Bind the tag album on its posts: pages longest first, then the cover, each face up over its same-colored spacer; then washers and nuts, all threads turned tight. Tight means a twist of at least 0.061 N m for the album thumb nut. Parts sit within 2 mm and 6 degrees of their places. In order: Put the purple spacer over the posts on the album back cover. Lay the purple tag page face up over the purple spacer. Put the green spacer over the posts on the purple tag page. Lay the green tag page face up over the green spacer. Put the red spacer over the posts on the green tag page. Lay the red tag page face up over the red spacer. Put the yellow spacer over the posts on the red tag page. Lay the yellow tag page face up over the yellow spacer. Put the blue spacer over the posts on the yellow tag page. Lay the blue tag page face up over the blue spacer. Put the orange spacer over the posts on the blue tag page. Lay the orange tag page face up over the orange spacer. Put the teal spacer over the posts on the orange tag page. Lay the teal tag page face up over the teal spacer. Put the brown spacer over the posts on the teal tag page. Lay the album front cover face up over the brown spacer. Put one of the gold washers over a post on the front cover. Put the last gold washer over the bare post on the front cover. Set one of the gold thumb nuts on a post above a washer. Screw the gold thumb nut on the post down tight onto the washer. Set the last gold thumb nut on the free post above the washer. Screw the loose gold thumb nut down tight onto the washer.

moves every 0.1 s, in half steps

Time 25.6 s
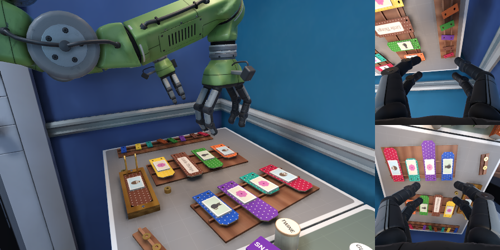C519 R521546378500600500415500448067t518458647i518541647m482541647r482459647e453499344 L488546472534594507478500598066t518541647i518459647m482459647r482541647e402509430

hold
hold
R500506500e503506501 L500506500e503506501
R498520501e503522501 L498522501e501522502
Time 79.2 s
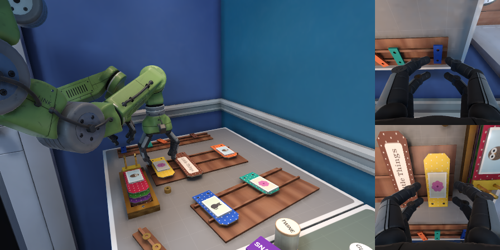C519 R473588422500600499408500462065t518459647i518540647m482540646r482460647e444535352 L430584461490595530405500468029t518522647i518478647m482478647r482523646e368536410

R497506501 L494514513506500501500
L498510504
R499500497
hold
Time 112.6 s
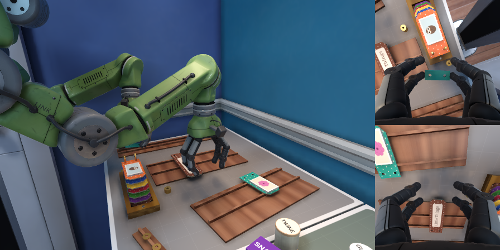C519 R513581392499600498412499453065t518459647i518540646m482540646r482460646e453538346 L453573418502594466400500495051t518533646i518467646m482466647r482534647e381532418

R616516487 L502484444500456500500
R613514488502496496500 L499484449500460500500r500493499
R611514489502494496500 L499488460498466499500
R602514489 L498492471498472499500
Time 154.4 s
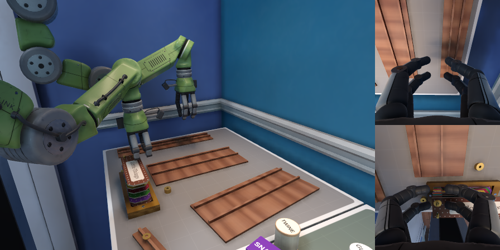C519 R460581412504600502538500407026t518479631i518521630m482521630r482479631e436535339 L496565470500600500463500593028t518522646i518478646m482478646r482522646e431524436

Rr500501500
hold
R498494499
R498486499
R500474492500502500500
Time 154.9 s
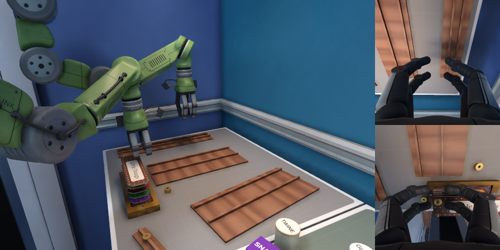C519 R460579412504600502538500407026t518479631i518521630m482521630r482479631e436534339 L496565471500600500463500593028t518522646i518478646m482478646r482522646e431524436

R502466480500508500500
R504470457501522502500
R509486426501540504500
R514502402500554506500
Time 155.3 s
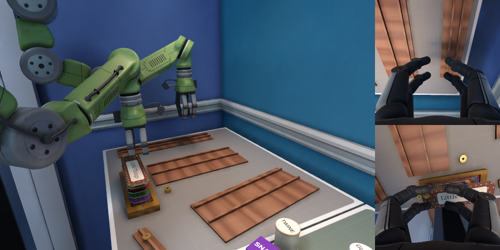C519 R462574401502600502518502402026t518479631i518521630m482521630r482479631e434533333 L496565471500600500463500593028t518522646i518478646m482478646r482522646e431524436

R517508392500558506500
R517508390499558504500
R517508392499560504500
R517510392498560506500
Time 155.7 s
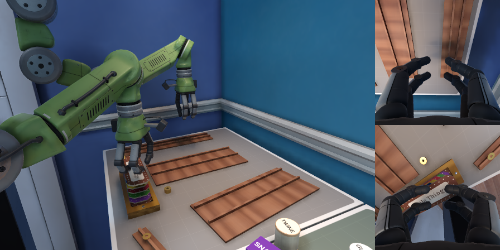C519 R465576379499600503476503403026t518479631i518521630m482521630r482479631e427534317 L496565470500600500463500593028t518522646i518478646m482478646r482522646e431524436

R519510391500560506500
R521510392500560506500
R522510396498560506500
R519518406498556506500
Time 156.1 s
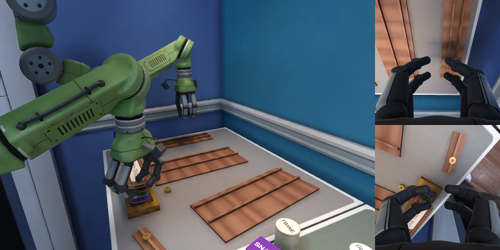C519 R470578358496600505438502421026t518479631i518521630m482521630r482479631e413533311 L496565470500600500463500593028t518522646i518478646m482478646r482522646e431524436

R516530423499544504500
R510544445498528501500
R506554466498514499500
R501550482498504499500
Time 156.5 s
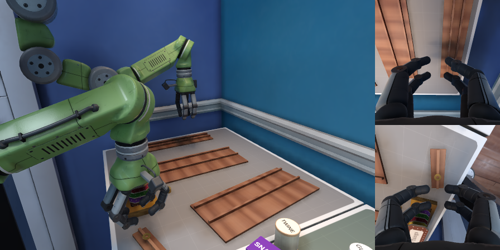C519 R472587348495600506425500433026t518479631i518521630m482521630r482479631e405534314 L496565470500600500463500593028t518522646i518478646m482478646r482522646e431524436

R500536492
R499520498
hold
R498502499
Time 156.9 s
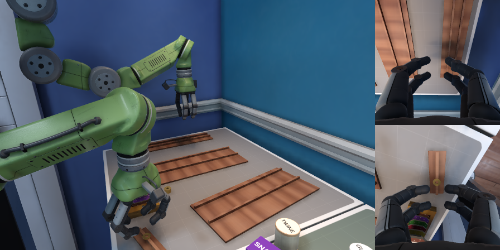C519 R472591348495600505426500433026t518479631i518521630m482521630r482479631e404536315 L496565470500600500463500593028t518522646i518478646m482478646r482522646e431524436

hold
hold
R500506500
R500514500
R498520499
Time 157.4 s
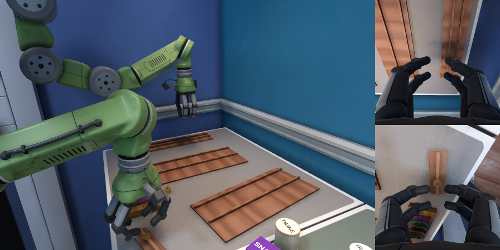C519 R472593348495600505426500433026t518479631i518521630m482521630r482479631e404536315 L496565470500600500463500593028t518522646i518478646m482478646r482522646e431524436

R499522498
R499520498
R498516499
R498508499
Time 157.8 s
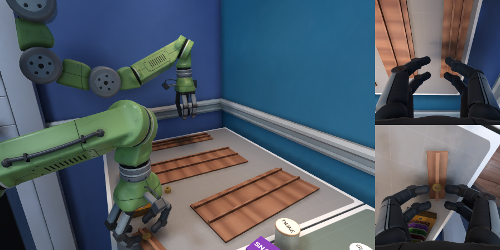C519 R472597348495600505426500433026t518479631i518521630m482521630r482479631e404537314 L496565470500600500463500593028t518522646i518478646m482478646r482522646e431524436

hold
hold
hold
Rt500505500i500495500m500495500r500505500
hold
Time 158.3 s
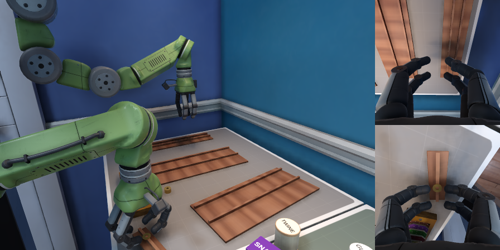C519 R472597348495600505426500433021t518482631i518519630m482519630r482481631e404537314 L496565470500600500463500593028t518522646i518478646m482478646r482522646e431524436

Ri500495500m500495500r500505500
Rt500503500i500495500m500495500r500505500
Ri500496500m500496500
Rt500503500
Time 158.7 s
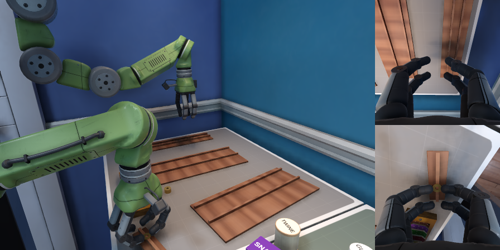C519 R472597348495600505426500433013t518485631i518514631m482513630r482487631e404537314 L496565470500600500463500593028t518522646i518478646m482478646r482522646e431524436

Rt500499499i500499499m500499499r500502499
Rt500500499i500497498m500498499r500502498
R498494499t500501499i500496498m500497499r500504498
R498486499
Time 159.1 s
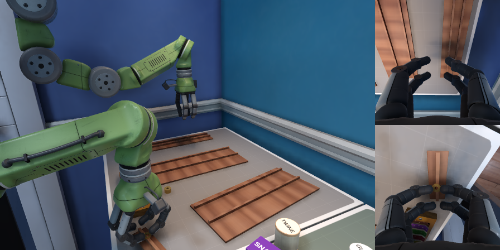C519 R472596348495600505426500433011t518485630i518512629m482511629r482490629e404537314 L496565470500600500463500593028t518522646i518478646m482478646r482522646e431524436

R498468501
R494444505t500503499i500497500m500499500
R490432520500498500500m500499500
R481432538500492500500r500501500
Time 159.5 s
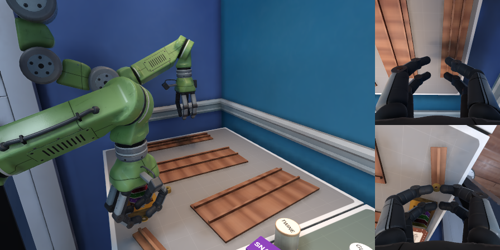C519 R471585351496600505426500432011t518486631i518512631m482510629r482491629e405535313 L496565470500600500463500593028t518522646i518478646m482478646r482522646e431524436

R470444560500482500500
R462462574500472500500
R456476587500464500500t500502499r500499501
R451482596500464500500i500498499m500501501
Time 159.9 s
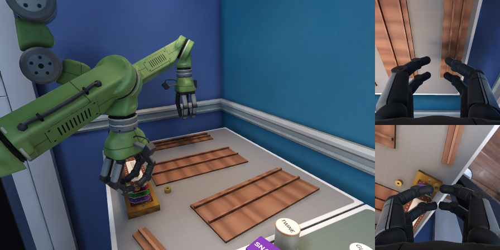C519 R463578366496600503442500419010t518486631i518512631m482509629r482492629e415534308 L496565470500600500463500593028t518522646i518478646m482478646r482522646e431524436

R449482604500464500500t500501500
R449482606500466500500r500499501
R451482606502466501500m500501500
R451482605502466501500e542492570
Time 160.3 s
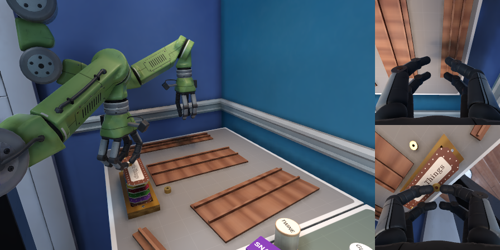C519 R452574391496600501466500406010t518486631i518512631m482510630r482491630e430534320 L496565470500600500463500593028t518522646i518478646m482478646r482522646e431524436

R453482599502464501500m500501500r500499500
R457484592500466500500i500499499
R464498573502472501500e514486560 Le500504500
R474514553502482501500
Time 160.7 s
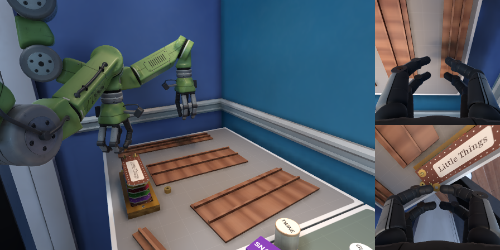C519 R445572405496600500484499401010t518486631i518512630m482511630r482490630e433531332 L496565471500600500463500593028t518522646i518478646m482478646r482522646e431524436

R487524530
R497526512
R499518502
hold
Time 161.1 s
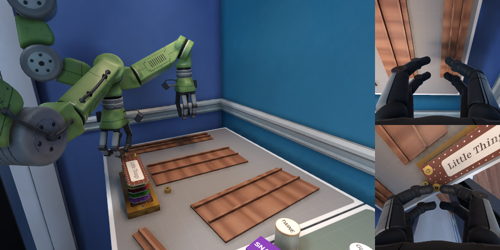C519 R444577408495600500486499401010t518486631i518512630m482511630r482490630e434533334 L496565470500600500463500593028t518522646i518478646m482478646r482522646e431524436

hold
hold
R499506496
R500510494
R499514496
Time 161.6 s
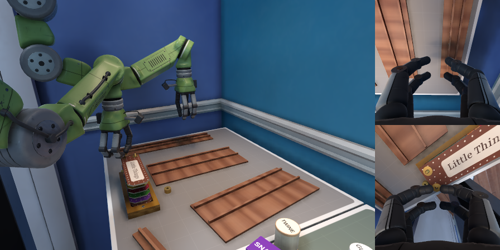C519 R444578408496600500486500401010t518486631i518512630m482511630r482490630e433534334 L496565471500600500463500593028t518522646i518478646m482478646r482522646e431524436

R499514498
R499512498
R499508498
hold
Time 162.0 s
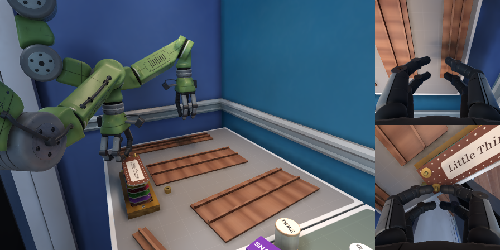C519 R444581408495600500486500401010t518486631i518512630m482511630r482490630e433535333 L496565470500600500463500593028t518522646i518478646m482478646r482522646e431524436

hold
hold
Ri500499500
Rt500501500i500499500
Rt500499500i500501500m500501500r500499500
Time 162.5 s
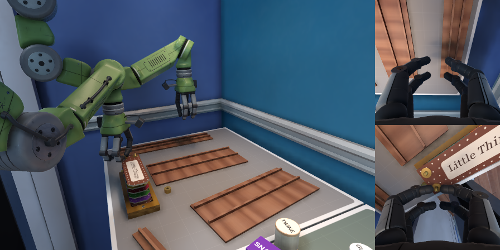C519 R444581408496600500486500401011t518486631i518512631m482511630r482490630e433535333 L496565470500600500463500593028t518522646i518478646m482478646r482522646e431524436

Rt500498500i500502500m500502500r500498500
Rt500497500i500503500m500503500r500497500
Rt500496500i500504500m500504500r500496500
Rt500492500i500507500m500508500r500492500
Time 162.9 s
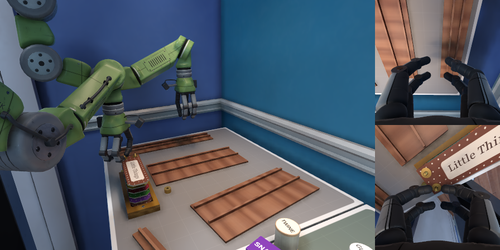C519 R444581407495600500486500401016t518483631i518515631m482514630r482487630e433535333 L496565470500600500463500593028t518522646i518478646m482478646r482522646e431524436

hold
Rt500494500r500494500
Rm500502501
Rt500501500
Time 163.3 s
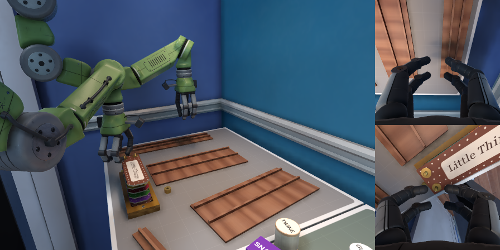C519 R444581408495600500486500401029t518475631i518520631m482520630r482480630e433535333 L496565470500600500463500593028t518522646i518478646m482478646r482522646e431524436

Rt500503500
R499496498
R499488498t500502500
R498478499
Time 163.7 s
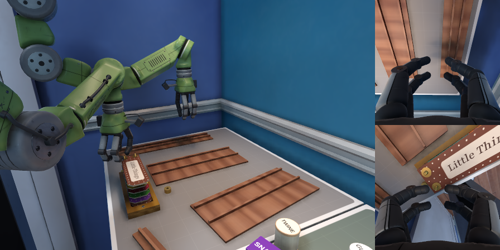C519 R444579407495600501486500401026t518479631i518521631m482521631r482479630e433534333 L496565470500600500463500593028t518522646i518478646m482478646r482522646e431524436

R498468499
R499468498
R499474498
R499486498
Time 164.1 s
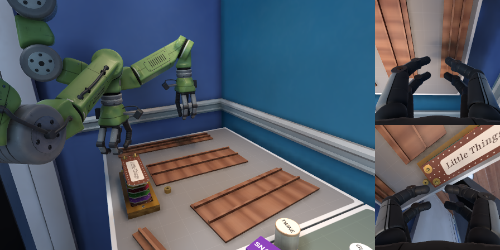C519 R444574407495600501486500401026t518479631i518521631m482521631r482479630e433532334 L496565470500600500463500593028t518522646i518478646m482478646r482522646e431524436

hold
R498498499
hold
hold
Rt500498502i500502502m500502502r500498503
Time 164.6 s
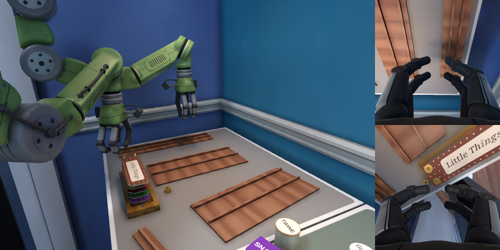C519 R444573408495600500486500401026t518479631i518521631m482521631r482479630e434532334 L496565470500600500463500593028t518522646i518478646m482478646r482522646e431524436

Rt500487511i500513511m500513511r500487512
Rt500469517i500532517m500532517r500468517
Rt500458514i500541514m500541514r500460514
Rt500466505i500536505m500536505r500465505
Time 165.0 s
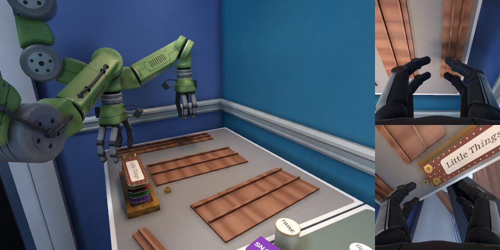C519 R444573408495600500486500401098t518442649i518556649m482556649r482444649e434532334 L496565470500600500463500593028t518522646i518478646m482478646r482522646e431524436

Rt500477499i500525499m500525499r500476499
Rt500489498r500487498
hold
hold
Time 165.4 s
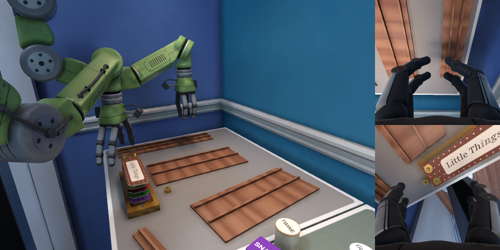C519 R444573408495600500486500401126t518427647i518574647m482574647r482426647e434532334 L496565470500600500463500593028t518522646i518478646m482478646r482522646e431524436

R501488498t500510500i500494500m500494500r500506500 L490502491500492500500
R501476496500502500500t500513500i500488500m500488500r500512500 L480506482500484500500
R508472486500516500500t500511500i500489500r500511500 L462514466500472500500
R517476471499532498500t500507499i500489499m500490499r500511499 L447522453500462500500
